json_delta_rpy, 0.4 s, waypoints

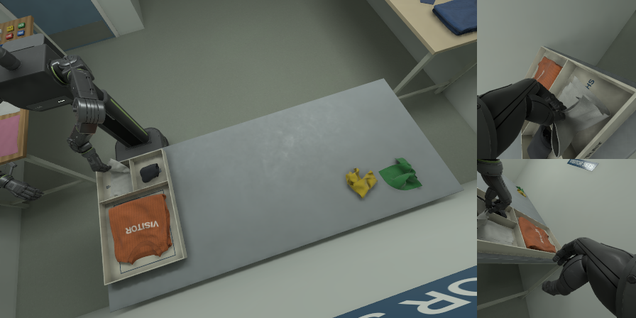R 501 -180 201, 25 27 -93, 63 68 37, 41, tips 13 12 105, 18 65 105, 4 66 106, -10 66 102, -24 67 92. L 433 110 117, 2 24 -97, -100 9 1, 0, tips 12 -32 105, 21 -38 104, 2 -39 106, -10 -38 102, -23 -40 92. Base. Camera 1002 782 1187, -36 3 -93, 27 96 -7

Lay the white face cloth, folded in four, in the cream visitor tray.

{"right": {"position": {"x": 0.1, "y": 0.0, "z": 0.0}, "grip": 0.51, "thumb": {"thumb_x": 0.4, "thumb_y": -0.7, "thumb_z": -0.6}, "index": {"index_x": 0.0, "index_y": -0.2, "index_z": 0.0}, "middle": {"middle_x": 0.0, "middle_y": 0.1, "middle_z": 0.0}, "ring": {"ring_x": 0.0, "ring_y": 0.1, "ring_z": 0.0}, "little": {"little_x": 0.1, "little_y": 0.2, "little_z": 0.0}}, "left": {"position": {"x": 33.6, "y": 4.4, "z": -6.0}, "rotation": {"roll": -2.0, "pitch": 5.9, "yaw": -2.4}, "thumb": {"thumb_x": 3.2, "thumb_y": -21.5, "thumb_z": -8.4}, "index": {"index_x": -5.5, "index_y": 9.0, "index_z": -4.1}, "middle": {"middle_x": 1.7, "middle_y": 6.9, "middle_z": -3.6}, "ring": {"ring_x": 0.0, "ring_y": -0.4, "ring_z": 0.0}, "little": {"little_x": 0.1, "little_y": -0.5, "little_z": 0.0}}, "base": {"forward": 0.0, "left": -0.1, "turn_left": 0.0}}
